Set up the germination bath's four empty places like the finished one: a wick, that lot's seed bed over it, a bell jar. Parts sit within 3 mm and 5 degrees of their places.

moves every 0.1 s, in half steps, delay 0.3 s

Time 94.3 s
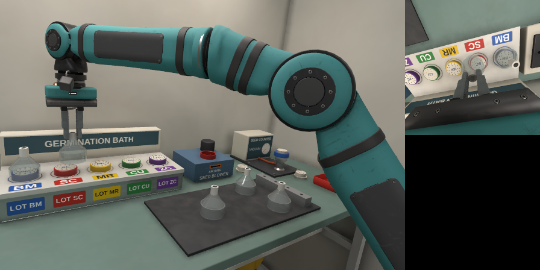C512 R420546413501600500417501445018

R503500499
hold
hold
R503502499
R503506499
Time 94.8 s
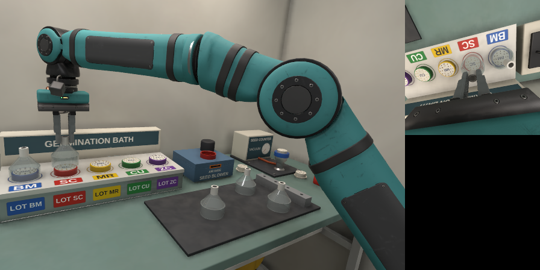C512 R417548413500600500417500445018

R503510499
R503512499
R503516499
R503522499
R503522499
R503518499
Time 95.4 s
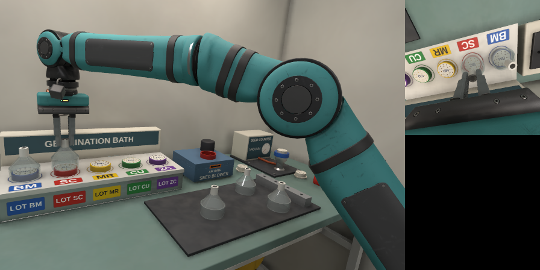C512 R417551413500600500417500445018

hold
hold
hold
hold
R503498499500500500516
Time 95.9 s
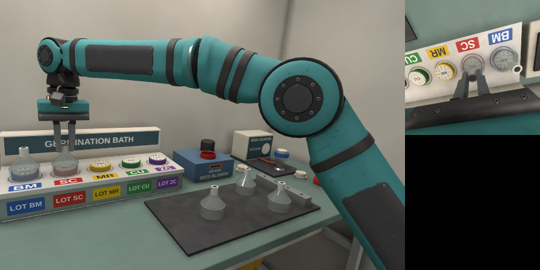C512 R417554413500600500417500445018

hold
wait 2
R503486499
R503466499
R504450501
R508446498
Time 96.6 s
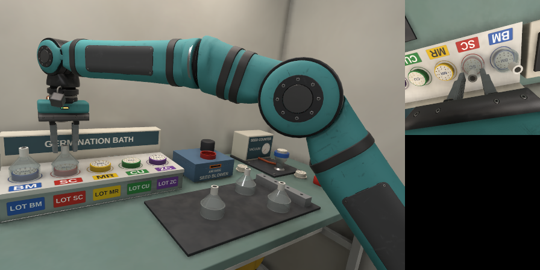C512 R417554413501600500417500445034

R531456497
R567472494
R606486491
R636496487
R651506485
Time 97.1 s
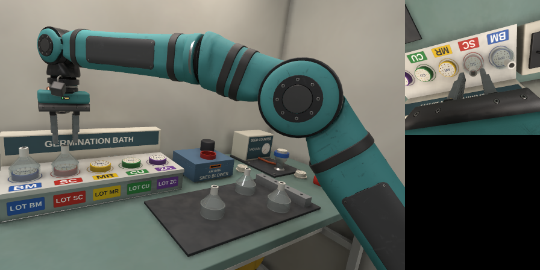C512 R418548413500600500417500445034

R659510485
R662514487
R662514487
R661514485
R661514485
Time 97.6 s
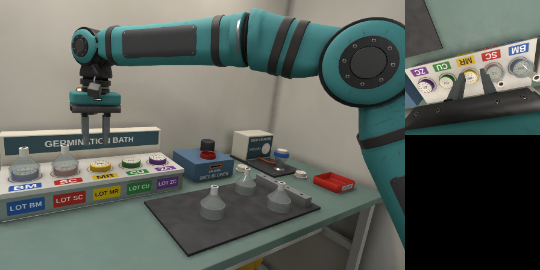C512 R441547411500600500417500445034

R663514486500500500500
R663514486
R663514486
R661516485
R660518486
